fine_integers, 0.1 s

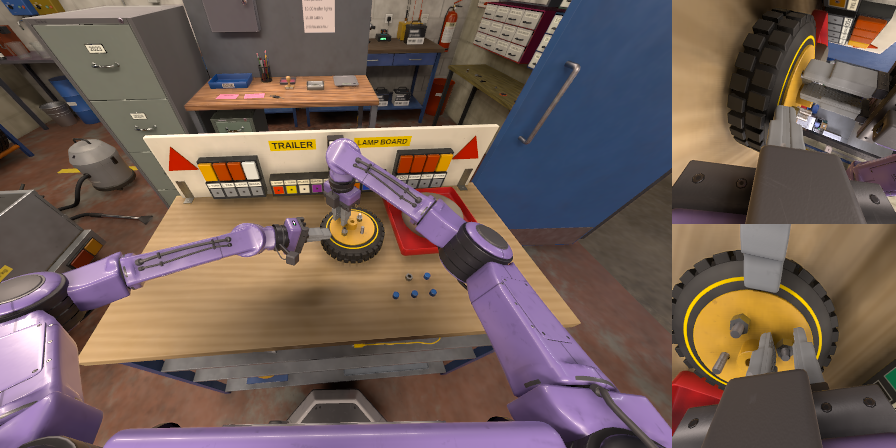R 595 -23 76, 0 0 -100, 70 71 0, 22. L 542 24 67, 38 -85 -36, 15 -33 93, 0. Base. Head -1 48. Camera 127 -1 569, 67 -1 -74, -1 -100 0
59497,-2302,7620,-11878,-29063,3,2206,54162,2374,6678,19099,4034,2755,0,0,0,0,-142,8389

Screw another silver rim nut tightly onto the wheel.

59712,-2197,7505,-14244,-27979,3,3,54176,2371,6097,19248,4051,2681,8,2,0,2,-143,8385
